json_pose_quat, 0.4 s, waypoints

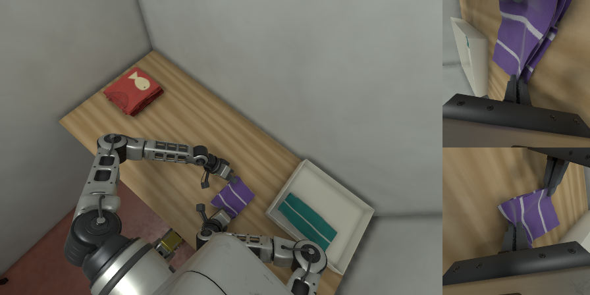R 297 36 812, 56 9 -82, 82 -18 54, 4. L 425 73 808, 20 -72 -66, -1 67 -74, 3. Base. Camera 224 61 1653, 31 16 -94, 63 -77 8
{"right": {"position": [0.297, 0.036, 0.812], "rotation": [0.155, 0.725, 0.621, 0.256], "gripper": 0.004}, "left": {"position": [0.425, 0.073, 0.808], "rotation": [0.090, -0.045, 0.911, -0.401], "gripper": 0.003}, "base": [0.000, 0.000, 0.000]}

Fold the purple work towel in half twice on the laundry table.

{"right": {"position": [0.294, 0.037, 0.813], "gripper": 0.020}, "left": {"position": [0.425, 0.074, 0.808], "gripper": 0.005}}
